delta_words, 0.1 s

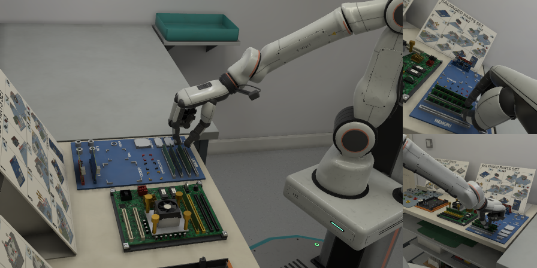R 27 731 1244, -21 97 -15, -96 -23 -16, 0, tips 21 51 177, 23 82 178, 9 62 101, -14 56 89, -31 56 82. Base. Camera 791, 5 49 87, 99 -11 0

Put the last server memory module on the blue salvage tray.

R right 2 up 15 near 29 ccw 1 tipright 1 open 1t500501500i500499500m500500504r500501505l501500503 B500500500
